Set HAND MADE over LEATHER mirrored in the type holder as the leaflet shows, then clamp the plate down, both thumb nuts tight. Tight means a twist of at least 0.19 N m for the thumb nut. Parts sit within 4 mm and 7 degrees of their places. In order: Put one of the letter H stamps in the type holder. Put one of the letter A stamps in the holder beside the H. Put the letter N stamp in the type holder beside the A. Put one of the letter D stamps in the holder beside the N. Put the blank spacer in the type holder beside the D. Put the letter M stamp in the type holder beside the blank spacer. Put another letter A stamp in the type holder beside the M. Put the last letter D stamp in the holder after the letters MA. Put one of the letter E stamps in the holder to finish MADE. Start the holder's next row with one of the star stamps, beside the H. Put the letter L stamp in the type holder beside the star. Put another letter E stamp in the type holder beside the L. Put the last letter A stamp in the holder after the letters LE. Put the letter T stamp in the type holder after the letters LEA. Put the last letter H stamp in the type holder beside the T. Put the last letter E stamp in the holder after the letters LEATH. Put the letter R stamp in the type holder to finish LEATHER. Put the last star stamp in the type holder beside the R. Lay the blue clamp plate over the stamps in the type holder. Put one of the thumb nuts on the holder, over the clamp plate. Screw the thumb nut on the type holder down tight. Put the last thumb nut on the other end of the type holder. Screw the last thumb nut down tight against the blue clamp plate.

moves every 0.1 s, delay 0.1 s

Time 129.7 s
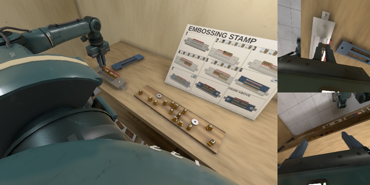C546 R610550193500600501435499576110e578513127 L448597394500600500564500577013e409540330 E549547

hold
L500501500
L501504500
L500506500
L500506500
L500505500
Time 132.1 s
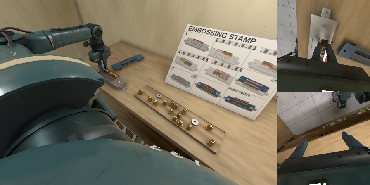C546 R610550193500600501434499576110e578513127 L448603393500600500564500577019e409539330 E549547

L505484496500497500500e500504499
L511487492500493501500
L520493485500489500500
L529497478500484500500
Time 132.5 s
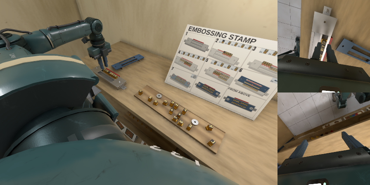C546 R610550193500600501435499576110e578513127 L451597392500600500560500580019e408541329 E549547

L538499471500478500500
L545500466500474500500
L549500463499471500500
L551500462499470499500
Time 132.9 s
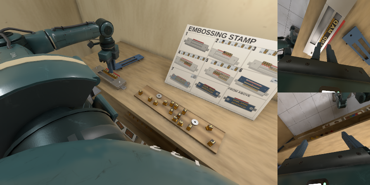C546 R610550193500600501434499576110e578513127 L467596380500600501533499594019e409540330 E549547

L552500461500470499500
L551500461500470500500
L552500461499470500500
L552500462499470499500
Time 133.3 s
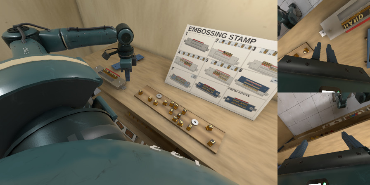C546 R610550193500600501434499576110e578513127 L489596363499600501489499599019e418538338 E549547

Re500500500 L551500462500470499500e542493525
L550500462500470499500e548490523
L548500464500471500500e551492521
L545503466499474500500e550496517
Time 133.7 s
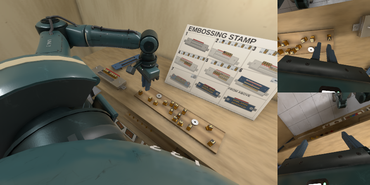C546 R610550193500600501434499576110e578514127 L511596346499600501447499585019e436536349 E549547

L537506472499479499500
L528508479500484499500
L518508487500489499500
R500500500 L510506493500493499500
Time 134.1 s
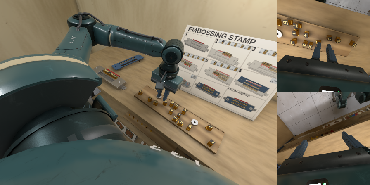C546 R610550193500600501434499576110e577514127 L527599334499600500423499564019e455535355 E549547

L504503497
hold
hold
L500503501
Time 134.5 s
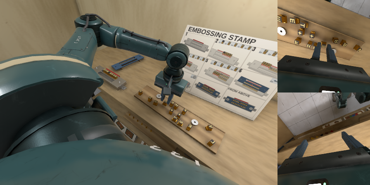C546 R610550193500600501434499576110e577514127 L530600332500600500419500559019e459536355 E549547

L500507501499500500500
L499510501
L499510501
L500508500
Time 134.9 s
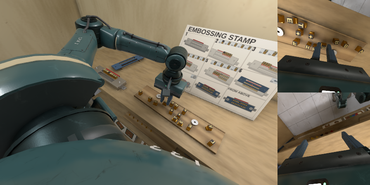C546 R610550193500600501434499576110e577514127 L530603332500600499419500559019e459537355 E549547

L500506500
L500503500
hold
hold
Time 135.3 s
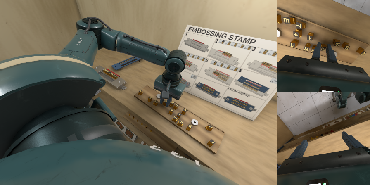C546 R610550193500600501434499576110e577514127 L529606332500600499419500559019e459538355 E549547

L500500500500500500481
hold
hold
hold
hold
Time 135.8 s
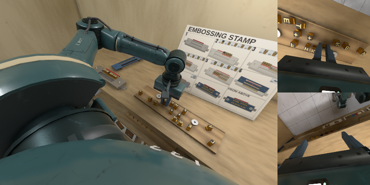C546 R610550193500600501434499576110e577514127 L529606332500600499419500559013e459538355 E549547

hold
L500495500
L500489500
L500482500
L499478500
L496478503500503500500e492489499
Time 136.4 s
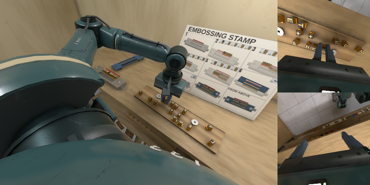C546 R610550193500600501434499576110e577514127 L529601332500600499419500559013e458537355 E549547

L490481507500506500500
L481488515500511500500
L471495522500516500500
L461500530500521500500
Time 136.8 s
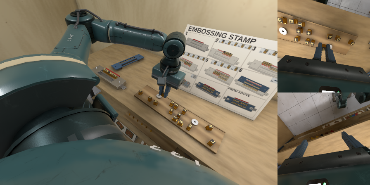C546 R610550193500600501435499576110e577513127 L525593335500600500425500566013e452533354 E549547

L454501535500525500500
L450500537500528501500
L449500538501529501500
L449500539501529500500
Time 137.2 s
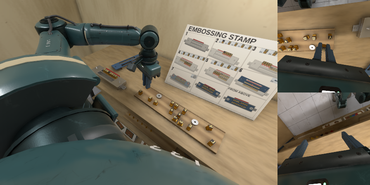C546 R610550193500600501435499576110e578513127 L506593350500600499453501589013e431536347 E549547

L449500539501529500500
L449500540501529501500
L449500539501529501500
L449500539500529501500e483506483
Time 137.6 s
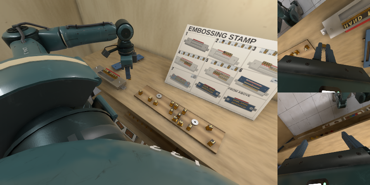C546 R610550193500600501434499576110e578513127 L484593367500600500495500600013e415539336 E549547

L449500539500529500500e488507486
L450501538500528500500
L452502537501527501500
L458505532501524501500
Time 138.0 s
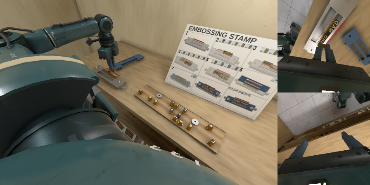C546 R610549193500600501435499576110e578513127 L461592384501600499537501593013e409540330 E549547

L467508526501520500500
L478509518501514500500
L487507512501508501500
L495503506501504501500
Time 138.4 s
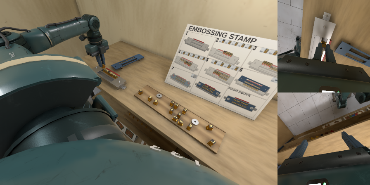C546 R610549193500600501434499576110e578513127 L446595395501600499562500579013e409540329 E549547

hold
hold
L501500500
L501503500
